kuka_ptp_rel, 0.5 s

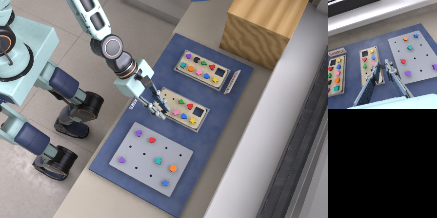R joints -57 27 -53 135 128 11 76, 525 30 87, 59 -8 -81, -15 -99 0, 19. Torso joints 299. Camera 672 -401 1098, -13 39 -91, 94 35 2

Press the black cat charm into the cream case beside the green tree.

PTP_REL {A1 -6.05, A2 5.01, A3 4.56, A4 -4.70, A5 5.43, A6 -4.92, A7 5.13}
GRIP(0.0)
